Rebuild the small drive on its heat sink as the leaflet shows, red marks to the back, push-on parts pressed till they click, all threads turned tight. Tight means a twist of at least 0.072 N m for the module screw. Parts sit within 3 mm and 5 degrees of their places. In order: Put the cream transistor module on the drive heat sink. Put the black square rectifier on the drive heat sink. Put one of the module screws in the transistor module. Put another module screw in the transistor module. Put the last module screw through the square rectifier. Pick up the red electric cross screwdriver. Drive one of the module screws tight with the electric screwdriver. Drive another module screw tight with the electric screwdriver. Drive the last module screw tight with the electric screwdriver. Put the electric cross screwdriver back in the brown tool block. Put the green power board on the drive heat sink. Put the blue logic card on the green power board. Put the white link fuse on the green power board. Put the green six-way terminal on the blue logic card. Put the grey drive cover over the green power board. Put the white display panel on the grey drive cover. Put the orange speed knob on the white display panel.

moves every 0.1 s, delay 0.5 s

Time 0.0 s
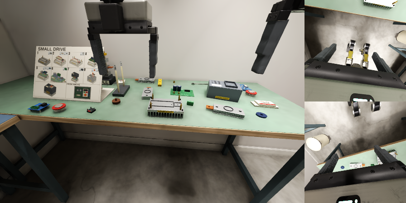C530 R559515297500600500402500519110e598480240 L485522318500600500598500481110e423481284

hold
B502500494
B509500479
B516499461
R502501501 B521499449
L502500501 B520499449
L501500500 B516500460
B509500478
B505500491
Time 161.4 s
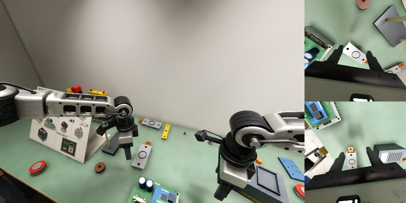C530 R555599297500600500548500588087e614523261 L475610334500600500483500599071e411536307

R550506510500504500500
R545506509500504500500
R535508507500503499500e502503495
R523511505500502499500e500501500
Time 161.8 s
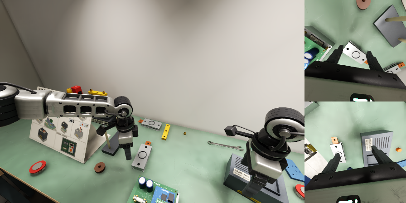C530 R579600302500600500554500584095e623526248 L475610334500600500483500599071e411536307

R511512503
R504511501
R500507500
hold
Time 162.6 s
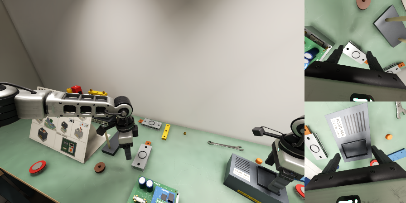C530 R601607307500600499559501581095e625530243 L475610334500600500483500599071e411536307

R500511500
R500511500
R500508500
R500506500
hold
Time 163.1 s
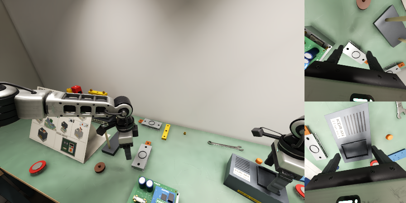C530 R601609307500600500559500581095e625530243 L475610335500600500483500599071e411536307

hold
hold
R500501500500500500475
hold
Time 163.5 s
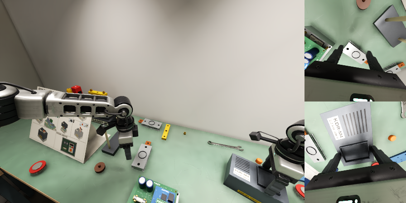C530 R601613307500600500559500581095e625532244 L475610334500600500483500599071e411536307

hold
hold
hold
hold
R500491500
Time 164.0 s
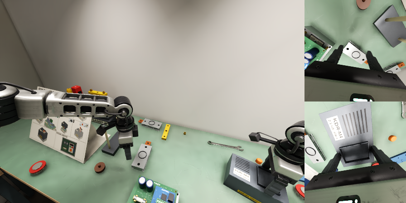C530 R601613307500600500559500581080e625532244 L475610335500600500483500599071e411536307

R499481500
R493470500500499500500
R485464498
R471466496500498500500
R458472494500496500500e496485507
R451475493500495500500e492484515
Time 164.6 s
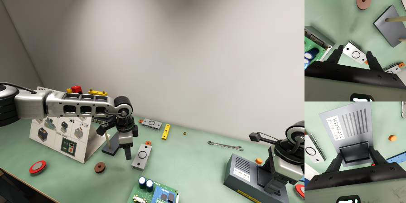C530 R601611307500600500559500581079e625531243 L475610334500600500483500599071e411536307

R450474492500496501500e490484517
R451475492500496501500e488484519
R451476492500496501500e485484522
R449479492500495500500e481483526
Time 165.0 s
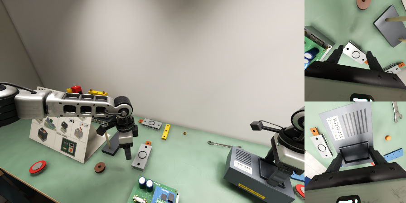C530 R592597305500600500557500582079e624526244 L475610335500600500483500599071e411536307

R447482492500495500500e478482528
R446485492500496501500e474483529
R446488492500496501500e470485530
R446492492500495501500e466487531
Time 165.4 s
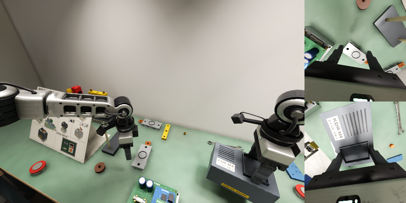C530 R571587302500600500551500586079e619519252 L475610335500600500483500599071e411536307

R446495492500495500500e462488531
R445498492500496501500e458491530
R446500492500496501500e456492527
R449499492500496501500
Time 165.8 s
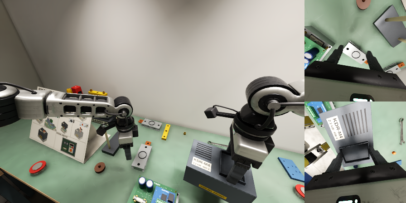C530 R548580299500600500546500589079e608512265 L475610334500600500483500599071e411536307

R455501493500496501500
R468507495
R481513497500499500500
R491514499
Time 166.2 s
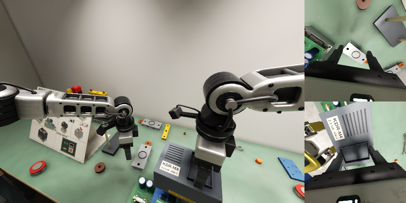C530 R522578294501600500539500592079e590507277 L475610334500600500483500599071e411536307

R497512500
hold
R501502500
hold
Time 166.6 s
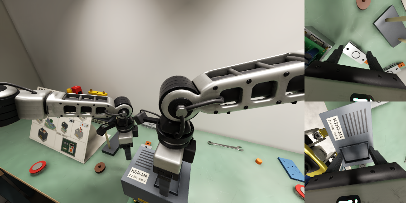C530 R508580292500600499535500594079e577508284 L475610334500600500483500599071e411536307

hold
R500503499
R501509499
R501515499
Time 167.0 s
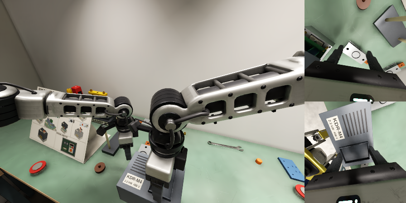C530 R507584292500600499535500594079e575509285 L475610334500600500483500599071e411536307

R500518500
R499522500
R500523500
R500521500
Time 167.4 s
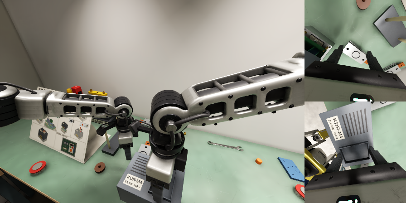C530 R507586292500600499535500594079e575510286 L475610334500600500483500599071e411536307

R500518500
R500514500
R500511500
R500508500
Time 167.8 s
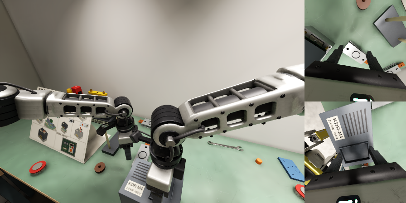C530 R507595292500600499535501594079e574515288 L475610334500600500483500599071e411536307

R500506500
hold
hold
hold
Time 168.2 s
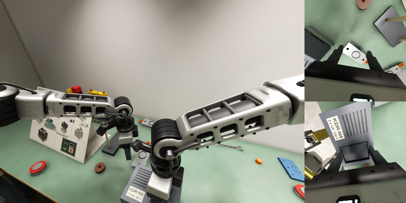C530 R507602292500600499535500594079e573518289 L475610334500600500483500599071e411536307

R500501500
R500502500e498499500
R500505500e498499500
R500508499
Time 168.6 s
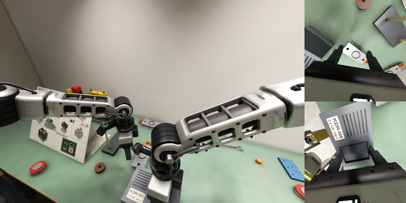C530 R507604292500600499535500594079e573519289 L475610334500600500483500599071e411536307

R501512500
R501514500
R501514500
R501513500
R501510500
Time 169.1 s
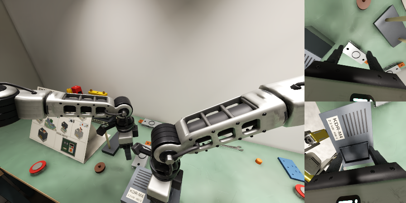C530 R507604292500600500535500594079e572518290 L475610335500600500483500599071e411536307

R501506500
R500503500
R500501500
hold
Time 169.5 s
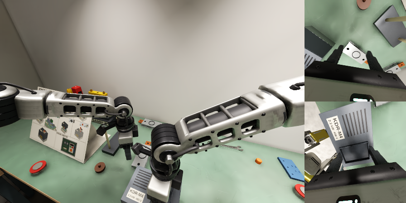C530 R507604292500600500535500594079e572519290 L475610335500600500483500599071e411536307

hold
R500501500499500500515
hold
hold
hold
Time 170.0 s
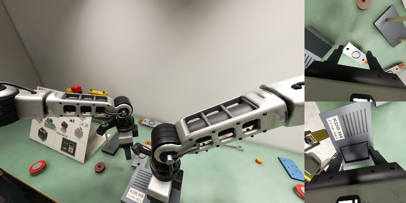C530 R507604292500600500535500594079e572518289 L475610334500600500483500599071e411536307

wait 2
R501493500
R504485503
R514482512
R527484521
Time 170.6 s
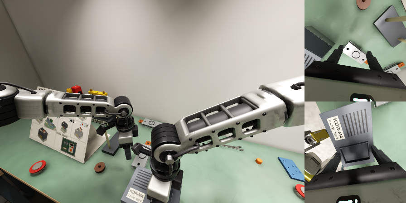C530 R507604292500600500535500594094e572519289 L475610335500600500483500599071e411536307

R536488528
R539492531
R540497532
R539502531
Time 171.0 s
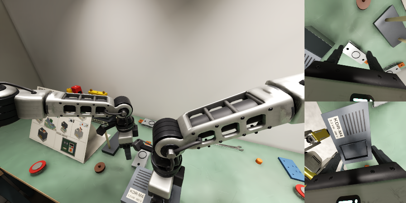C530 R509599294500600499535501594094e576516288 L475610335500600500483500599071e411536307

R536506528
R532508525501500500500e514505493
R526508521
R520507516
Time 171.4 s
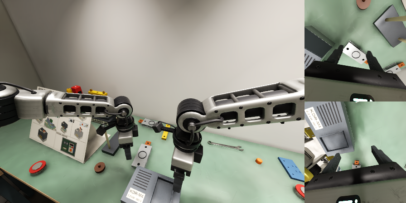C530 R525595307500600499535501594094e589517282 L475610334500600500483500599071e411536307

R514505511
R510503507
R505501504
hold
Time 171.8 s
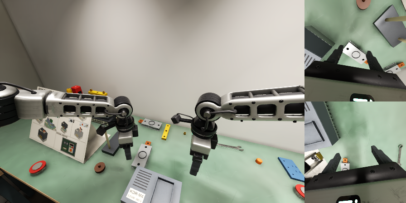C530 R539598317500600500535501594094e596520279 L475610335500600500483500599071e411536307

hold
hold
B503500495
B512500480
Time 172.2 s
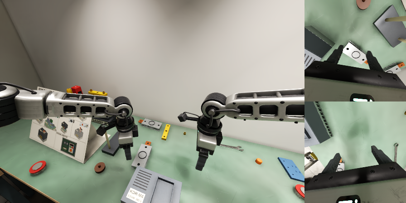C530 R544600321500600500535500594094e597521278 L475610334500600500483500599071e411536307

L501500501 B524499463
L502501502 B531499453
R502502501 B530499455
B521499467
R499499498
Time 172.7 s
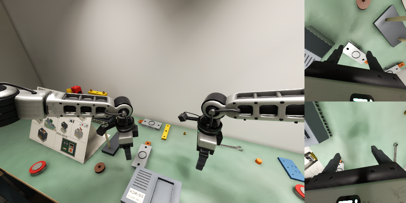C530 R544600321500600500535500594094e598521279 L475610335501600500483500599071e412536309

hold
L498499498
hold
hold
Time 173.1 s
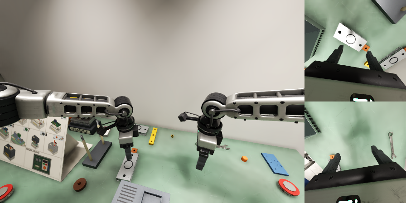C530 R544600321500600500535500594094e598521278 L475610334500600500483500599071e412536308

R500500501
L500500500
hold
hold
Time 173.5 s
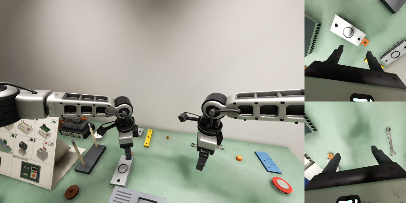C530 R544600321500600500535500594094e597521278 L475610334500600500483500599071e411536307

hold
L496501508500501501518
L491501517
L485503528500502502500
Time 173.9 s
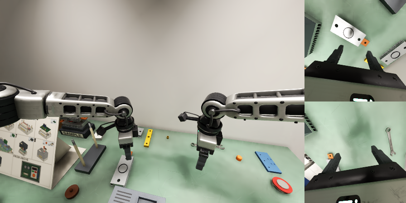C530 R544600321500600500535500594094e597521278 L475610334500600500483500599071e411536307

L480504537500503504500
L476504543499504505500
L473504545499504505500
L468504543500503504500
L464505538500504504500
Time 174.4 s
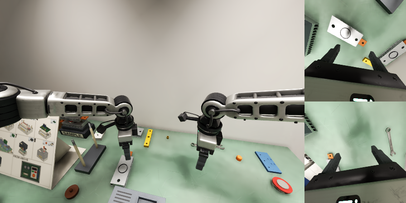C530 R544600321500600500535500594094e597521278 L472610339499600500484500599089e411536307

L459505532500504505500
L455504527501504505500
L451504521501504505500
L450505517500504505500
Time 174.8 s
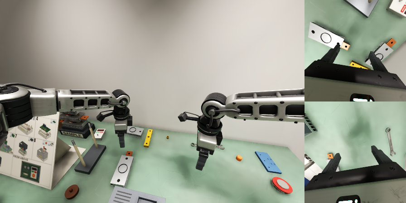C530 R544600321500600500535500594094e597521278 L461612357493600499490501599089e416538309

L453504514500503505500
L459504512501503504500
L470508508
L481512505500501502500
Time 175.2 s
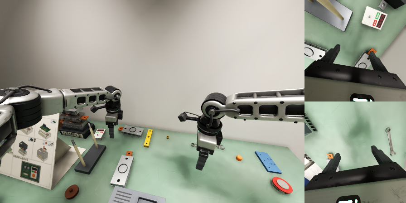C530 R544600321500600500535500594094e597521278 L444614371486599499495500600089e417541310

L492512503
L498510501
L500506500
hold
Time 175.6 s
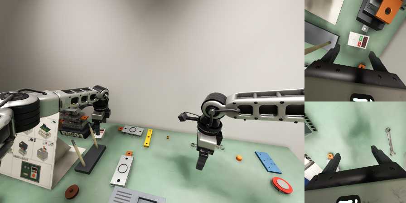C530 R544600321500600500535500594094e597521278 L425616376480598500500500600089e416543309

hold
hold
L501506500
L502512501
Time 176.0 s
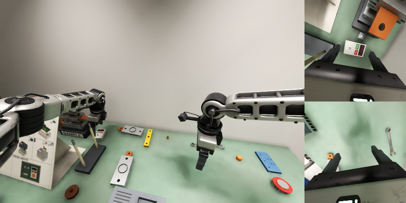C530 R544600321500600500535500594094e597521278 L421621377479598500501500600089e418546310

L502516500
L501515500
L500512500
L500508501
L500504500
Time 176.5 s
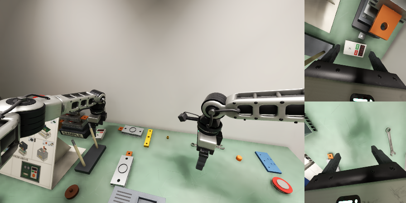C530 R544600321500600500535500594094e597521279 L421623377479598500501500600089e419547310

hold
hold
hold
L500500500500500500475
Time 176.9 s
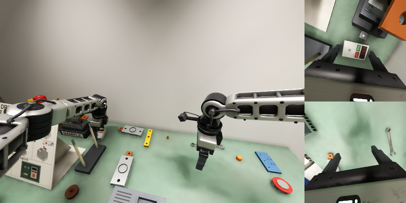C530 R544600321500600500535500594094e597521278 L422628377479598500501500600089e422551310

hold
hold
hold
hold
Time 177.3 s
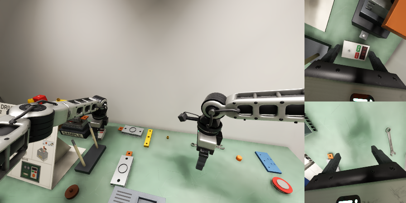C530 R544600321500600500535500594094e597521278 L422629377479598500501500600089e422551310

hold
L500490500
L500480500
L504469498
L511464494500501500500
L522462489500502500500e486474497
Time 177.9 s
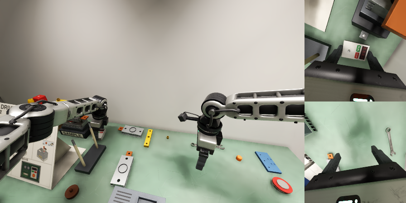C530 R544600321500600500535500594094e597521278 L422629377479598500501500600073e422551310

L532465483e489474497
L538466480500502500500
L539467479500502500500
L538469475499502500500
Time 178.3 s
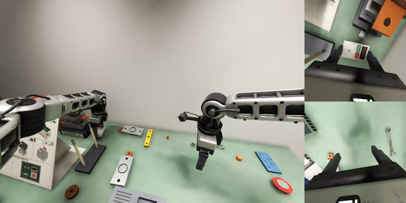C530 R544600321500600500535500594094e597521278 L424617376479598501501500600073e416543309

L537472471499502499500
L536477466499503499500
L535483462499503500500
L532488458500502500500
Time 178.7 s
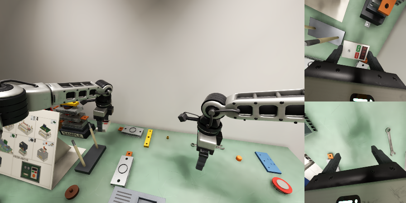C530 R544600321500600500535500594094e597522279 L439603368479598502504499600073e413534308

L529493454500502500500e499491498
L527497452499502500500e501492499
L526500451499502500500
L526500451499502499500
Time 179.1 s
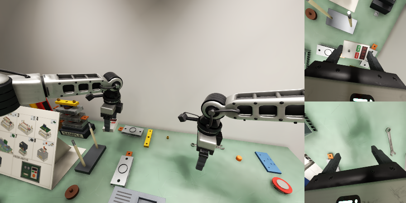C530 R544600321500600500535500594094e597522279 L454593354479598502508500600073e412528307

L526500451499503499500
L525500451499503500500
L525501451
L526500451500502500500e525494509
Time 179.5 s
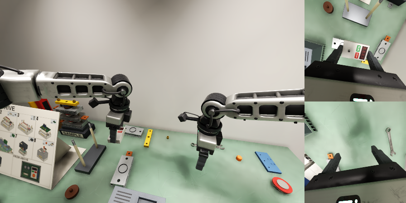C530 R544600321500600500535500594094e597521278 L466591334479598503511499599073e411525306

L526500451500502500500e530494510
L525500451499502500500e533495510
L525500452499502499500e539496508
L523500455499502500500
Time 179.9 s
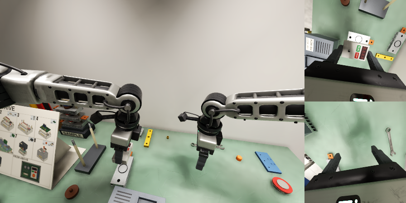C530 R544600321500600500535500594094e597521278 L477591313479598503515500599073e417524308

L521501460500502500500
L515508471
L509514483
L503515493
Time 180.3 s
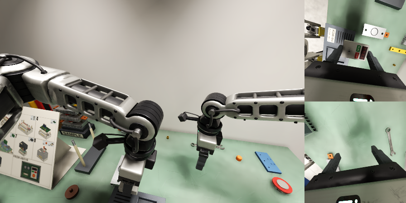C530 R544600321500600500535500594094e597521278 L487591292480598504518500598073e432522312

L501512498
L500506500
L500502500500501500500
hold
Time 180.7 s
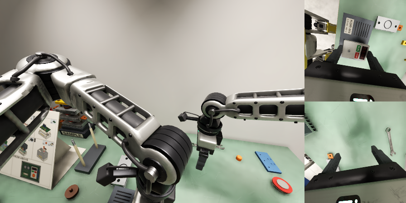C530 R544600321500600500535500594094e597521279 L494594279479598505520500598073e446523314

hold
L500504501
L501507502
L501508501
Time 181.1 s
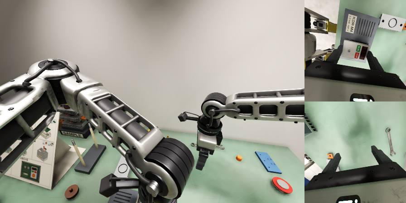C530 R544600321500600500535500594094e597521278 L494597279480598504520500598073e447525314

L501506500
L500504500
hold
hold
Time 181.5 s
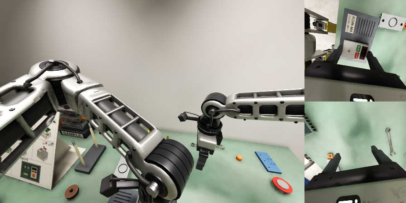C530 R544600321500600500535500594094e597521278 L494598279479598505521500598073e447526314

hold
L500502500
L500504500
L500506501
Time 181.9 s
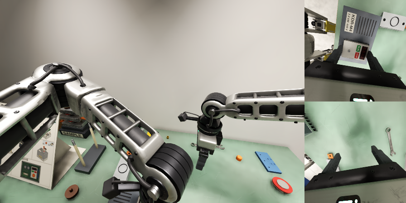C530 R544600321500600500535500594094e597521278 L495600279480598505521500598073e448527315

L500509500
L500512500
L500514500
L501514501
L500513501
